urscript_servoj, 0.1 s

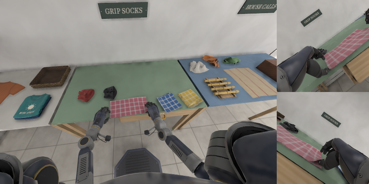R joints -47 -25 19 89 42 22 -28, 448 -118 833, 72 19 -67, 66 13 74, 25, tips 15 27 124, 21 67 125, 4 67 125, -12 64 121, -28 66 109. L joints 15 -26 2 100 84 -31 -90, 421 182 833, 56 -19 -81, -79 17 -59, 42, tips 15 -23 125, 21 -69 125, 4 -91 125, -12 -91 122, -27 -93 108. Torso joints 637. Base. Camera 106 -9 1491, 61 -7 -79, -12 -99 0
servoj([-0.8193, -0.4423, 0.3374, 1.5604, 0.7297, 0.3922, -0.4853]) # right
rq_move(189) # right
set_thumb([0.015, 0.027, 0.124]) # right
set_index([0.021, 0.067, 0.125]) # right
set_middle([0.004, 0.067, 0.125]) # right
set_ring([-0.012, 0.064, 0.121]) # right
set_little([-0.028, 0.066, 0.109]) # right
servoj([0.2630, -0.4479, 0.0283, 1.7423, 1.4711, -0.5402, -1.5667]) # left
rq_move(144) # left
set_thumb([0.015, -0.023, 0.125]) # left
set_index([0.021, -0.069, 0.125]) # left
set_middle([0.004, -0.091, 0.125]) # left
set_ring([-0.012, -0.091, 0.122]) # left
set_little([-0.027, -0.093, 0.108]) # left
set_torso([0.637])
set_base([0.000, 0.000, 0.0000])

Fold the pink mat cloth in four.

servoj([-0.8199, -0.4396, 0.3437, 1.5642, 0.7284, 0.3829, -0.4846]) # right
set_index([0.021, 0.067, 0.126]) # right
set_ring([-0.012, 0.067, 0.122]) # right
set_little([-0.028, 0.068, 0.109]) # right
servoj([0.2640, -0.4496, 0.0361, 1.7449, 1.4723, -0.5488, -1.5666]) # left
rq_move(145) # left
set_base([0.000, 0.000, 0.0001])
